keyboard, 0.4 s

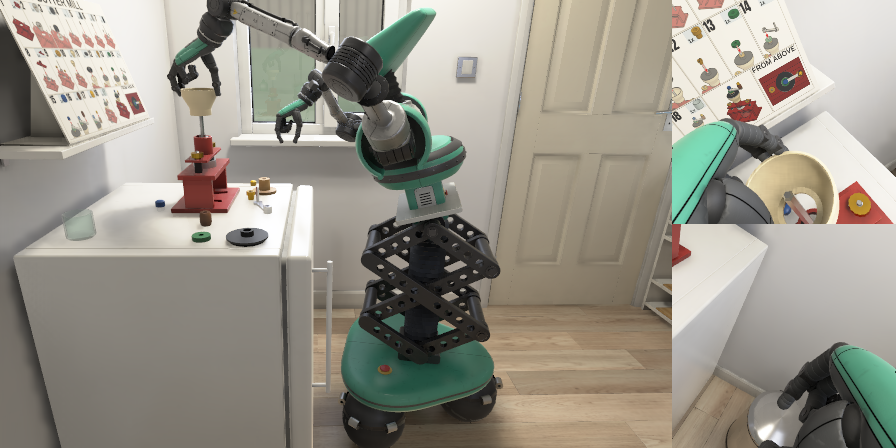R -157 259 1517, 0 99 -15, -100 -1 -4, 17, tips 15 24 124, 15 70 125, 7 43 74, -10 41 66, -21 39 60. L -336 79 1157, 3 95 30, 99 1 -12, 77, tips 15 -3 125, 24 -95 126, 6 -95 125, -10 -42 56, -22 -42 50. Base. Camera 1219, 1 35 94, 100 -2 0

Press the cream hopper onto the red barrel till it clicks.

R> x1 L> d1 f35 x15
